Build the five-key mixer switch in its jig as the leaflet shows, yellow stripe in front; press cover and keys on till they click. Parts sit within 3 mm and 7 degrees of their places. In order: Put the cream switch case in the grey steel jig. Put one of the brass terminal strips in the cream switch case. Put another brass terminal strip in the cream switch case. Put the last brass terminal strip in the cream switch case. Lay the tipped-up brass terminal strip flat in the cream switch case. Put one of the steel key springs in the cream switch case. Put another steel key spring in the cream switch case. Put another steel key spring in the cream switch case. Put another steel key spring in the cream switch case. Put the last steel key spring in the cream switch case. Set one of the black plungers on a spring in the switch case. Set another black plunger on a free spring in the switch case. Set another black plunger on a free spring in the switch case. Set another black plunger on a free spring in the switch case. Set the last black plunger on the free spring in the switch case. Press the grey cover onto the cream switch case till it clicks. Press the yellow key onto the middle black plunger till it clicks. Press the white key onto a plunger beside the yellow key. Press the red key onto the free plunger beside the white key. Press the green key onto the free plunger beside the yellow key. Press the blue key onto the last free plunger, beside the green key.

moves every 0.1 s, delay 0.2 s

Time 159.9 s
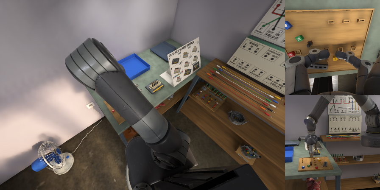C556 R465689373507600505579492561013t500481658i530625657m500517660r470624657e472547301

R483509489500496501500
R493506495
hold
R500500499
R500500499500500500500
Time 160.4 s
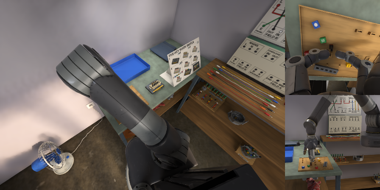C556 R455692367506600506569492572013t500481658i530625657m500517660r470624657e469548298

hold
R501501499
R501506500
R500512500500499500500
R500513500
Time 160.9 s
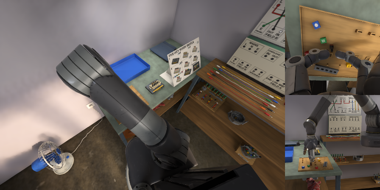C556 R455693367506600506569492572013t500481658i530625657m500517660r470624657e468549299

R501511500t500505500m500495500
R500506500
Rt500505500m500495500
Rt500504500m500495500
Rt500504500m500494500
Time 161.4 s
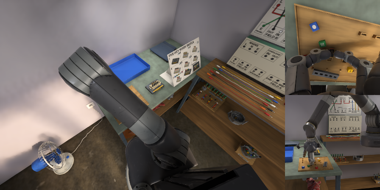C556 R454698368506600506569492572005t500485658i530625657m500513660r470624657e467552301

Rt500500499i500499501m500497498r500499501
Rt500502497i500494505m500495496r500496504
R501501499t500503496i500493506m500493494r500493506
R502499499i500492506m500494496r500492506
R507493502500498500500t500505498i500492506m500493497r500492506
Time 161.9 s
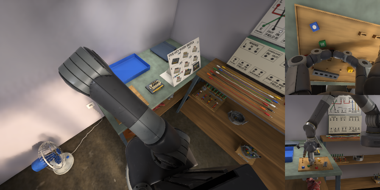C556 R454698368506600506569492572002t500486657i530621660m500510660r470621660e467552301

R514487507500495500500i500492506r500492506
R526485514500491500500i500492505r500492505
R538487520500486500500t500504498i500492505r500492505
R544489523500482500500i500492505m500493496r500492505
R545489524500480500500i500492505r500492505
